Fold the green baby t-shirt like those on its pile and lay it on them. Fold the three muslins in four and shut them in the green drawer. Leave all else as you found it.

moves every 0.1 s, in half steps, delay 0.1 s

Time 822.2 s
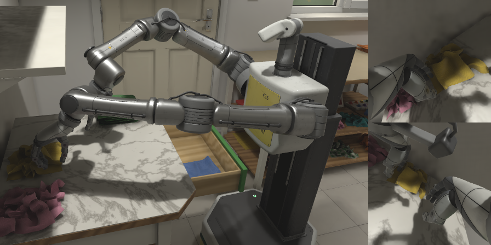C529 R418647498493600499401493485036t514524634i525577635m507577635r489577632e490570574 L408655458501600500593499536034t514474634i525424635m506424635r489424631e518603450

L498520499
L502514501
L504508501
L504504501
hold
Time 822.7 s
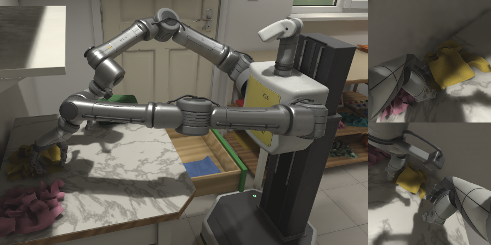C529 R418647498493600499401493485036t514524634i525577635m507577635r489577632e490570574 L407659458500600499593500537034t514474634i525424635m506424635r489424631e517606452

hold
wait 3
L508498499
hold
L507496500
hold
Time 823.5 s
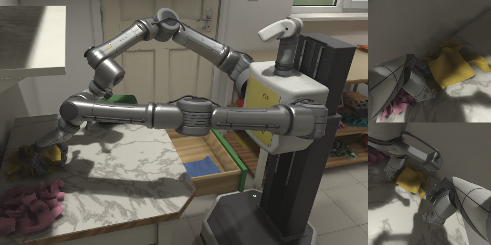C529 R418647498493600499401493485036t514524634i525577635m507577635r489577632e490570574 L407660458500600499593500537034t514474634i525424635m506424635r489424631e517606452

hold
hold
L506500499
L506504499
L506506499
L504504501
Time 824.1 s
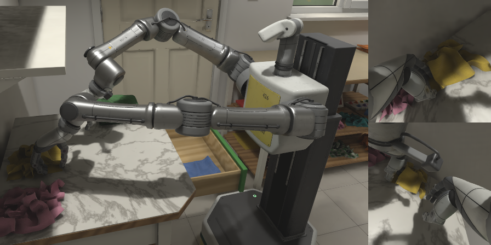C529 R418647498493600499401493485036t514524634i525577635m507577635r489577632e490570574 L407660458500600499593500537034t514474634i525424635m506424635r489424631e517606451

L504504501
L504504501
L506504499
hold
hold
Lt500498500i500502500m500502500r500502500
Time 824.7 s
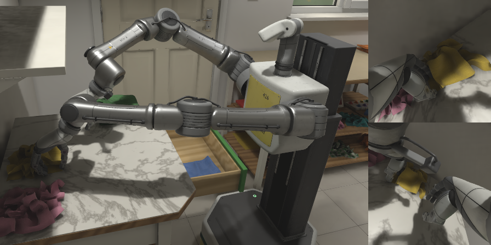C529 R418647498493600499401493485036t514524634i525577635m507577635r489577632e490570574 L407661458500600499593500537034t514474634i525425635m506425635r489424631e517607452

Li500501500m500501500r500505500
Lt501491498i499505499m500502499r500506500
Lt501484496i499509498m500504499r500505500
Lt501483496i499509498m500505499
Lt501487496i499508498m500505499
L506502502t500491497i500506498m500504499r500502500
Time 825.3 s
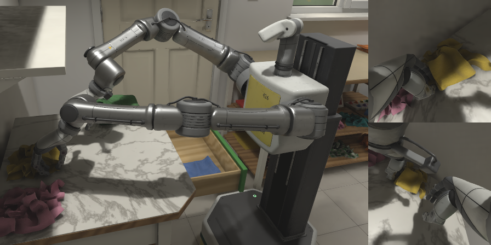C529 R418647498493600499401493485036t514524634i525577635m507577635r489577632e490571574 L407661458500600499593500537014t517461631i524433634m506429634r489431631e517607452

Lt499494498i500505499m500504499r500503500
L507502500t499496499
Lt499496499i500503500m500502500r500503500
L506502499t499495499i500504499m500502500
Lt499496499r500502500
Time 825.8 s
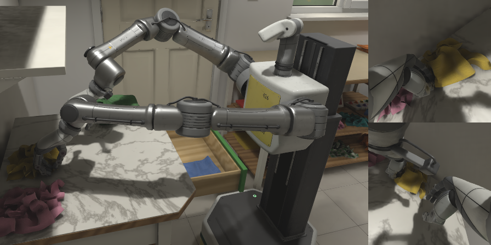C529 R418647498493600499401493485036t514524634i525577635m507577635r489577632e490570574 L407661458500600499593500537002t518453630i524438633m506434633r489434631e517607451

Lt499495499i499504499m500502500r500502500
Lt499494498i499505499m500502500r500502500
L504504501t499494498m500502500
Lt499493498i499506499m500502500r500502500
Lt500493498m500502500
L504504501t500492497i499507498m500502500
Lt500492497m500502500r500502500
L506504499t500491497m500502500
L506502499t500491497i499508498
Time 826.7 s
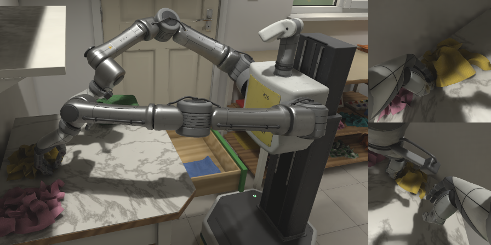C529 R418647498493600499401493485036t514524634i525577635m507577635r489577632e490571574 L407661458500600499593500537000t518453631i524438634m506439633r489439631e517607451

Lt500491497r500501500
Lt500491497m500502500r500501500
Lt500490496i499509497
Lt500489496r500502500
Lt500489496i499510497m500502500
Lt500489496
Lt500489496
Lt501488495i499510496m500502499r500501500
Lt501488495i499511496
R500498500500502500500 L504502501t501488495
L507498500500500503500t501488495
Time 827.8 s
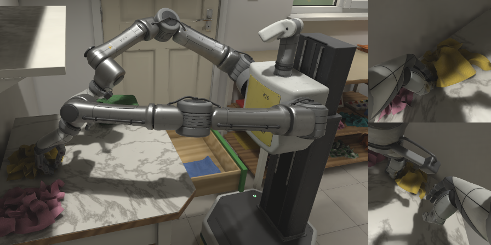C529 R418647498493600499401493485036t514524634i525577635m507577635r489577632e490571574 L407661458500600499593500537000t518453632i525439635m507442633r489443631e517607451

R502498501500504500500 L508490499499502504500t501488495
R502498501500506500500 L511482499498504506500t501488495
R502498501499508502500 L515474497497504508500t501488495
R499498502500510503500 L519472495497504510500t501488495
R497498500502512501500 L522472491498504509500t501488495
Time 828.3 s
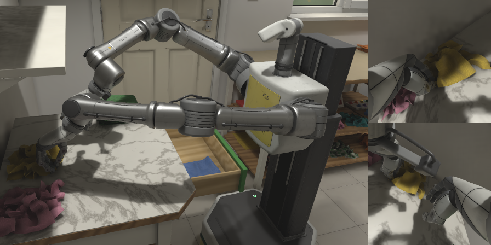C529 R417647498493600499401493490036t514524634i525577635m507577635r489577632e490570573 L409658457495600498594505535000t518453632i525439635m507443633r489443631e519603445

R497498498500514500500 L524472488500504507500t501488495
R494498498500518500500 L527472485498506506500t501488495
R491498498500520500500 L531472479498506506500t501488495
R488498496500522500500 L535474477498506506500t501488495
R486502495500522500500 L537476475499506504500t501488495
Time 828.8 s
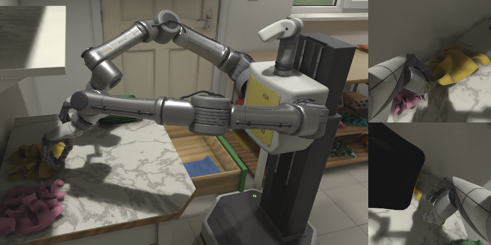C529 R415647498493600500400493505036t514524634i525577635m507577635r489577632e490571568 L415651453488599496594513530000t518453632i525439635m507443633r489443631e526595433

R481506498503526500500 L537474481501508506500t501488495
R479508494503528500500 L536476480501508506500t501488495
R477504490503530500500 L533484480500508503500t501488495
R476508492501532498500 L532486482502508501500t501488495
R476512492501532498500 L529490485502506501500t501488495r500501500
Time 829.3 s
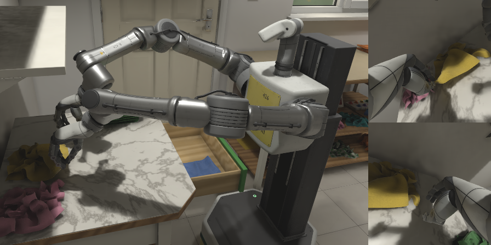C529 R409649496495600502405494531036t514524634i525577635m507577635r489577632e490579555 L424646446484599496596517524000t518453632i525439635m507443633r489443631e536588419

R479512491500526500500 L527494488500504500500t501488495
R486510495500518500500 L518494493500504500500t501488495
R494504498499512502500 L512496497t501488495
Lt501488495
R502498501 Lt501488495
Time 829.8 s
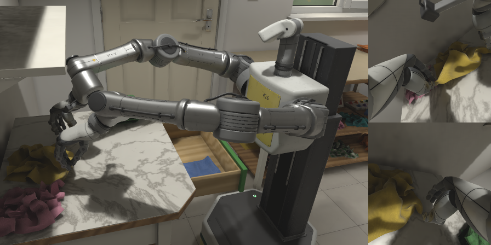C529 R405651494495600502411495545036t514524634i525577635m507577635r489577632e490588546 L428645444483599497596517521000t518453632i525439635m507443633r489444631e540588415

Lt501488495
Lt501488495
Lt501488495
Lt501488495
R502498504 L500496503t501488495
R502498507 L499496504t501488495
Lt501488495
Lt501488495
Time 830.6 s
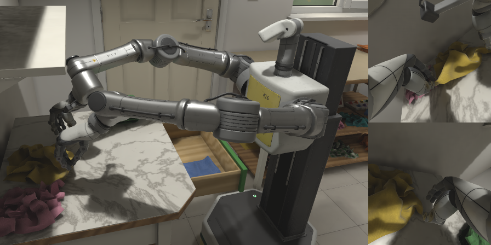C529 R405651494495600502411495545036t514524634i525577635m507577635r489577632e490588546 L427645444483599497596517521000t518453632i525439635m506443633r489444631e540588415

L502498501t501488495
Lt501488495
R499500502t500501500i500499500 Lt501488495
R493502500500502497500t500505499i500497499m500498499 Lt501488495
R484508498498504496500t500502500i500498500m500498500r500498500 Lt501488495
R477518497498504493500t500503500i500498500 Lt501488495
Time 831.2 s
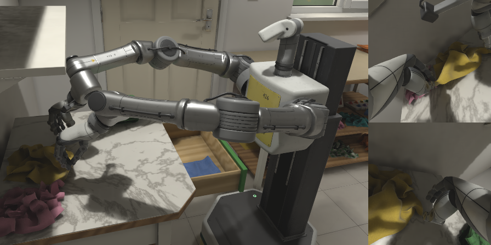C529 R404651494496600502411496546032t515527633i525575635m507576635r489577632e490590545 L427645444483599497596517521000t518453632i525439635m507443633r489444631e539588416

R480526500498504493500t500498501i500501501m500500501 Lt501488495
R492532501t500502500i500499500m500499500 L502498501t501488495
R500528503t500499500i500501500m499500500 Lt501488495
R504518505499500502500i500499500 Lt501488495
R506510505i500501500 Lt501488495
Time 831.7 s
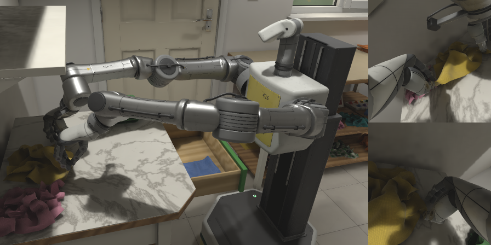C529 R400658493500600501412500548031t515527634i525575635m506575635r489575631e490605537 L427645444483599497596517521000t518453632i525439635m507443633r489444631e540588416

R506504505 Lt501488495
Rm501500500 Lt501488495
Lt501488495
Ri500499500 Lt501488495
Lt501488495
Lt501488495
R506500505 Lt501488495
R506502505 Lt501488495
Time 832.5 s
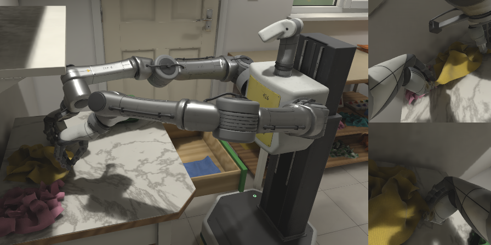C529 R400659493500600500412500548032t515527634i525574635m507575635r489575631e490605538 L427645444483599497596517521000t518453632i525439635m507443633r489444631e540588416

R504504505 Lt501488495
R504504505 Lt501488495
R506504505 Lt501488495
R508504503 Lt501488495
R506504505 Lt501488495
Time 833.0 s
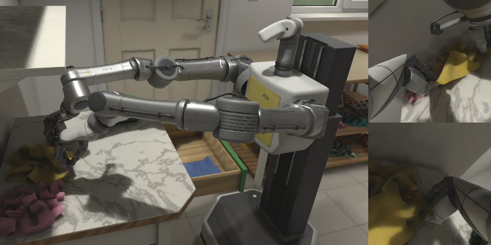C529 R400661493500600500412500548032t515527634i525574635m507575635r489575631e490606538 L427645444483599497596517521000t518453632i525439635m507443633r489444631e539588416

R506504505 Lt501488495
Rt500499501 Lt501488495
Rt500500501i500498500m500498500r500498500 Lt501488495
Rt500499500i500499500m500499500r500497500 Lt501488495
R508506503t500507498i499495499m500497499r500494500 Lt501488495
R509506502t501515496i499491498m500495498r500494500 Lt501488495
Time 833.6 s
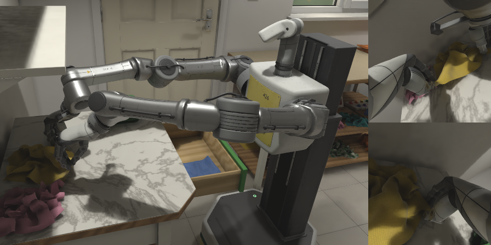C529 R400661493500600500412500548029t515528634i525573635m507574635r489574631e490606538 L427645444483599497596517521000t518453632i525439635m506443633r489444631e539588416

R509504502t500501501i500497500m500497500r500498500 Lt501488495
Rt500498502i500498501m500497501r500498500 Lt501488495
R510502503t499497502i501499501m500497501r500497500 Lt501488495
R510506503t500500501i500497500m500496500r500496500 Lt501488495
R510506503t500502501i500495500m500495500r500495500 Lt501488495
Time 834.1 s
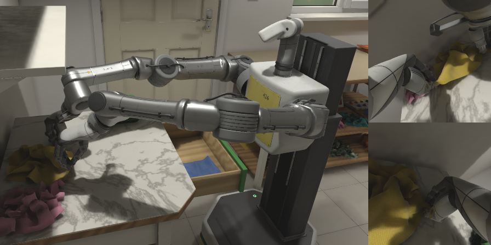C529 R400661493500600500412500548018t516534634i525569635m507569635r489568632e490604538 L427645444483599497596517521000t518453632i525439635m507443633r489444631e539588416

R509506502t500503501i500495500m500495500r500496500 Lt501488495
R509506502t500502500i500496500m500495500r500495500 Lt501488495
R509508502t501504500i500495500m500495500r500494500 Lt501488495
Rt501504500i500495500m500495500r500494500 Lt501488495
R506506502i500495500m500495500r500494500 Lt501488495
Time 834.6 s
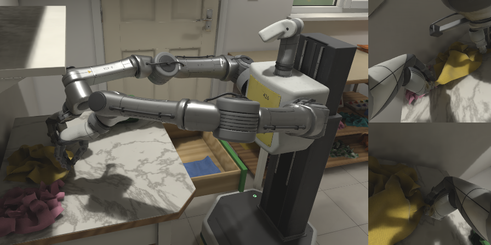C529 R402661492500600500412500548007t517539634i525562635m507561635r489560632e490603539 L427645444483599497596517521000t518453632i525439635m507443633r489444631e539588416

Rt501504500i500494500m500495500r500494500 Lt501488495
Rt501504500i500494500m500495500r500495500 Lt501488495
Rt501505500i500494499m500494500 Lt501488495
Rt501505499m499497499 Lt501488495
Rt502514495i498491496m499495497 Lt501488495
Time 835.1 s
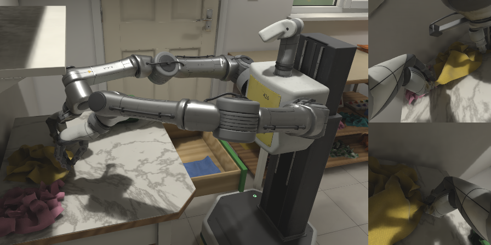C529 R402660492500600500412500548000t517540635i526556636m507556636r489552632e490603539 L427645444483599497596517521000t518453632i525439635m507443633r489444631e539588416

Rt503523492i496487495m499492496 Lt501488495
Rt503524491i496487495 Lt501488495
Rt503523491 Lt501488495
Rt503523491 Lt501488495
Rt503524491 Lt501488495
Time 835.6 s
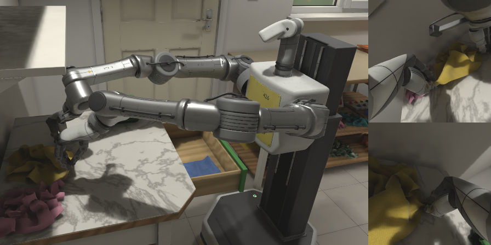C529 R402660492500600500412500548000t517541635i525554636m506554636r489552632e490603539 L427645444483599497596517521000t518453632i525439635m506443633r489444631e539588416

Rt503524491 Lt501488495
R506504502t503524491 Lt501488495
R506500502502500501500t503524491 Lt501488495
R508494503502498504500t503524491 L502496504t501488495
R511486506502496504500t503524491 Lt501488495
R511476509501496506500t503524491 L504492505t501488495
R511472509502498507500t503524491 L505490506t501488495
R513470510504498505500t503524491 L507490508t501488495
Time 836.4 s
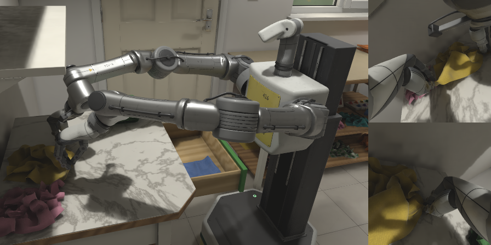C529 R403658493497600502411497546000t517541635i525554636m506553635r489552632e489597542 L427645445483599497596517521000t518453632i525439635m507443633r489444631e540587416

R517472511504496505500t503524491 L507490508499500502500t501488495
R517470513502492507500t503524491m500494497 L508490509498500503500t501488495
R518466516502490507500t503524491 L511488511t501488495
R521464521502490507500t503524491 L516484512499500504500t501488495
R525464524502492507500t503524491i497487495 L519482515499500504500t501488495
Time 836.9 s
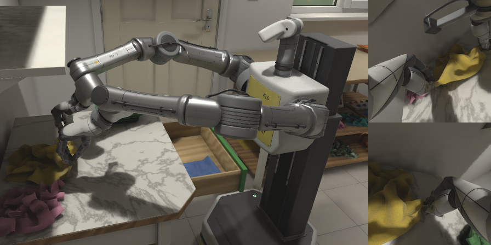C529 R406651495491600504409490541000t517541635i525554636m507553636r489552632e490584548 L429643446482598496596519521000t518453632i525439635m507443633r489444631e541585416

R528462526502492507500t503524491 L521480516499500504500t501488495
R531460529504490505500t503524491 L524480518498500503500t501488495
R534460531504490505500t503524491 L526478522498500503500t501488495
R534462534504492505500t503524491 L526476522t501488495
R531464532502492507500t503524491 L525478519500500503500t501488495
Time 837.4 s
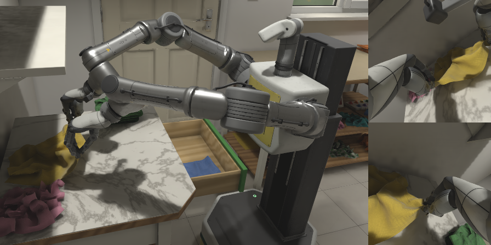C529 R412642502484599505407483533000t517541635i524554636m507553636r489552632e494569559 L434638450478597495595523521000t518453632i525439635m507443633r489444631e544580415

R526472525502494504500t503524491 L521482516500500503500t501488495
R519480517502496501500t503524491 L514488511t501488495
R510488510t503524491 L508494506t501488495
R504494505t503524491 Lt501488495
R503498502500500500500t503524491 Lt501488495
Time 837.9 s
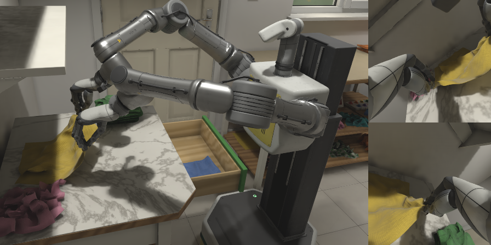C529 R418635507481598506406480528000t517541635i524554636m507553636r489552632e497561566 L438634454476597495595524521000t518453632i525439635m507443633r489444631e546577414

Rt503524491 Lt501488495
Rt503524491 L503496502t501488495
Rt503524491 L503496502499500502500t501488495
Rt503524491 Lt501488495
R500498500t503524491 Lt501488495
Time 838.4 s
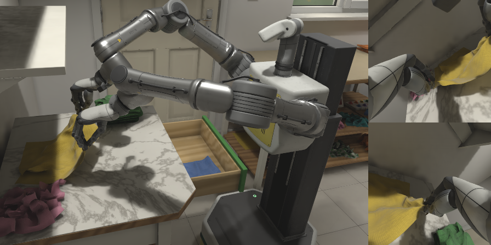C529 R418635507481598506406480528000t517541635i524554636m507553636r489552632e497560567 L438634454476597494595524521000t518453632i525439635m507443633r489444631e547577414

Rt503524491 Lt501488495
Rt503524491 Lt501488495
Rt503524491 Lt501488495
Rt503524491 L502498501t501488495
Rt503524491 Lt501488495
R508494503500498503500t503524491 L506496502t501488495
R512488507t503524491 L514490505499498502500t501488495
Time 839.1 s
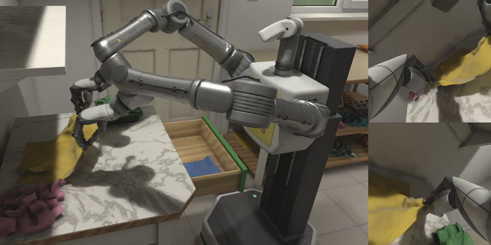C529 R418635507480598506406479528000t517541635i524554636m507553636r489552632e497560567 L438634454476597494595525521000t518453632i525439635m507443633r489444631e547577414

R522478514502496504500t503524491 L526480509500496503500t501488495
R530472520501494506500t503524491 L533472513499494504500t501488495
R536464522501492506500t503524491e511478541 L542468517499494504500t501488495
R539460525502490507500t503524491e513478545 L548466519498492506500t501488495
R539460525501490508500t503524491 L548466519499492504500t501488495e521466506
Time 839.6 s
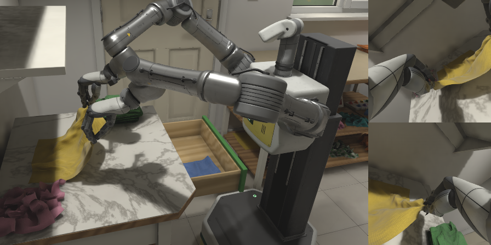C529 R425628512475597506406474522000t517541635i524554636m507553636r489552632e502553575 L447628457472596492592529526000t518453632i525439635m506443633r489444631e552571413

R537460524501490508500t503524491 L548464519498492503500t501488495e520466507
R534460518501492508500t503524491 L550464520498492503500t501488495
R531462516502492507500t503524491 L550468520498492506500t501488495
R527464513502490507500t503524491 L550468520498490506500t501488495
R524464511502488507500t503524491 L550468520498490503500t501488495
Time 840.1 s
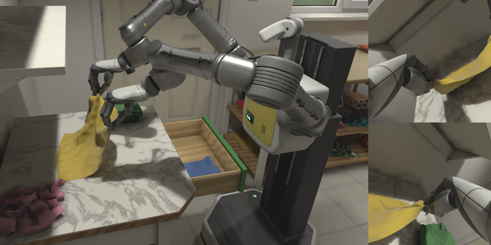C529 R432619516468595504407468514000t517541635i524554636m507553636r489552632e507546582 L458620461468594489589533531000t518453632i525439635m506443633r489444631e557564414

R523464510501488506500t503524491 L550468523499488502500t501488495
R522464507500486503500t503524491 L551468526499486502500t501488495
R521464506500486503500t503524491 L551468526498484503500t501488495
R520464507500484503500t503524491 L552468527496484502500t501488495
R518464506499484504500t503524491 L552468527496486502500t501488495
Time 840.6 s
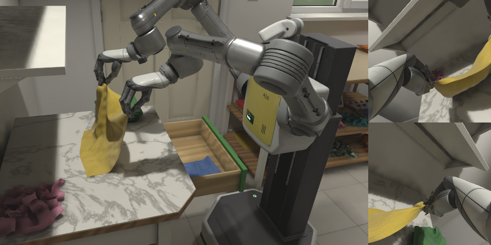C529 R438609518463593501407463501000t517541635i524554636m507553635r489552632e513541593 L472611467467593483583537542000t518453632i526439635m506443633r489444631e562555418

R519466505499484504500t503524491 L551470529499486502500t501488495e508466532
R518466503499486504500t503524491 L550472530499486502500t501488495
R516466502499484504500t503524491 L551472532499484502500t501488495
R513468503500484503500t503524491 L548472532496484502500t501488495
R513470500500484503500t503524491 L546472532496486502500t501488495
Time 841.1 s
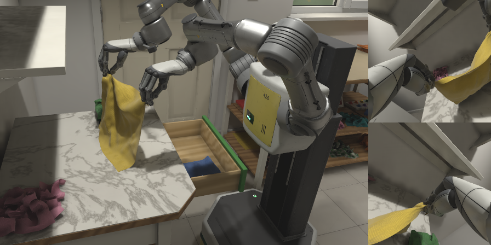C529 R441601518460592495409460490000t517541635i524554636m507553635r489552632e516540600 L483604474467592478576540551000t518453632i526439635m506443633r489444631e564548425

R510472500499486504500t503524491e509498522 L544474531499486502500t501488495
R510474497499484504500t503524491e507500520 L543476530499484502500t501488495
R508474496499482502500t503524491m499494497 L540480530499482502500t501488495
R504476495499480502500t503524491 L536480532497482500500t501488495
R502478491499478502500t503524491 L532482534498480499500t501488495e501470561
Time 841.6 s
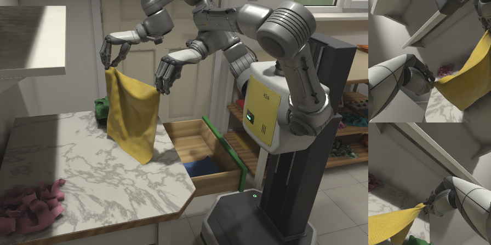C529 R443594517459590488413457475000t517542635i524554636m507552635r489552632e519541609 L495598482469591472566542561000t518453632i526439635m506443633r489444631e564539438

R505480486500478500500t503524491 L529482537498478499500t501488495e510464573
R506478482500478500500t503524491 L530480540500478500500t501488495e514462581
R506478479500478500500t503524490 L528480542500478500500t501488495e512468580
R505480474500476500500t503524490 L524484544501478498500t501488495e503478575
R503484472498476499500t503524490 L523486545501478498500t501488495e495488569
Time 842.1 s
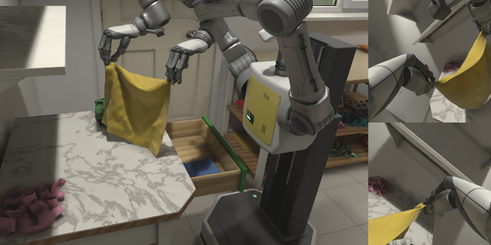C529 R444590513462591482419458460000t517542635i524554636m507552635r489552632e517543612 L501594492474590466555543572000t518453632i526439635m506443633r489444631e567532453

R503484470497476500500t503524490 L520486546500478500500t501488495e500488573
R504484468499478502500t503524490 L519486547500478500500t501488495e508486579
R504484468500480500500t503524490 L516488545500480500500t501488495e504492571
R502488471500482500500t503524491 L515488537500484500500t501488495
R500492477500486500500t503524491 L509494524500488500500t501488495
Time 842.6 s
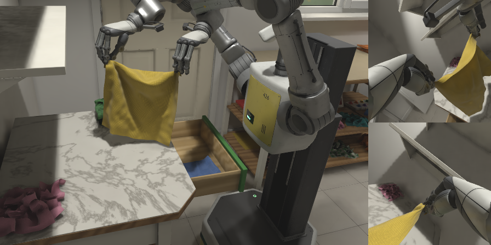C529 R444586505466591475428458445000t517542635i524554636m507551635r489552632e513547613 L506591504481591462540542581000t518453632i526439635m506443633r489444631e568528473

R501496486499492502500t503524491 L505496514500492500500t501488495
R503496492497496500500t503524490 L505498506t501488495
Rt503524490 Lt501488495
Rt503524490 Lt501488495
Rt503524491 Lt501488495
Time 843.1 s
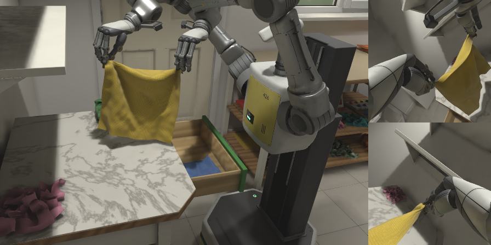C529 R444585503468590472431457441000t517542635i524554636m507551635r489552632e510550612 L507590507483591461536542583000t518453632i526439635m506443633r489444631e567529478

Rt503524491 Lt501488495
Rt503524491 Lt501488495
Rt503524490 Lt501488495
Rt503524490 Lt501488495
Rt503524490 Lt501488495
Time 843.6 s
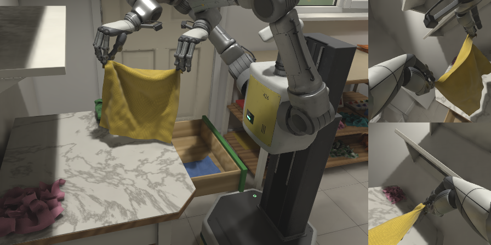C529 R444585503468590472431457441000t517542635i524554636m507551635r489552632e510550612 L507590507483591461536542583000t518453632i526439635m506443633r489444631e567529478

Rt503524491 Lt501488495
R505500496t503524491 L502500497t501488495
Rt503524491 L504500495t501488495
R505498496t503524490 Lt501488495
Rt503524490 Lt501488495
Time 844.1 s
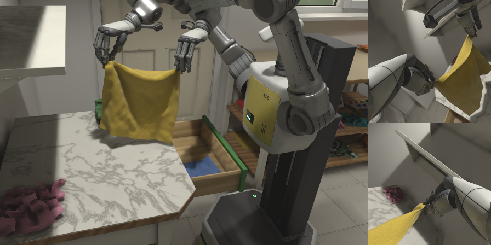C529 R444586503468590472431457441000t517542635i524554636m507551635r489552632e510550612 L507590506483591461536542583000t518453632i526439635m506443633r489444631e567529478

Rt503524490 Lt501488495
Rt503524490 Lt501488495
Rt503524491 Lt501488495
Rt503524491 Lt501488495
R501500498t503524491 L500498500t501488495
R497500500t503524490 L496498502t501488495
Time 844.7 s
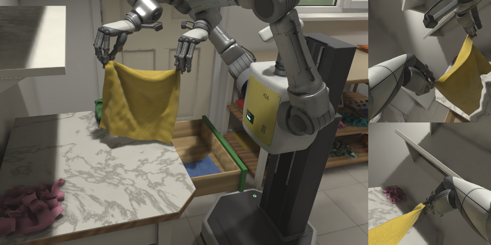C529 R444585502468590472431457441000t517542635i524554636m507551635r489552632e510550612 L507590506483591461536542583000t518453632i526439635m506443633r489444631e567529478

R490504503502500501500t503524490 L490496507t501488495
R478508506t503524490 L479496514500498500500t501488495
R470512507t503524490 L471496521500496500500t501488495e491508538
R465516506t503524491 L466498522500496500500t501488495e496506548
R466516504t503524491 L465496519500496503500t501488495e491510541
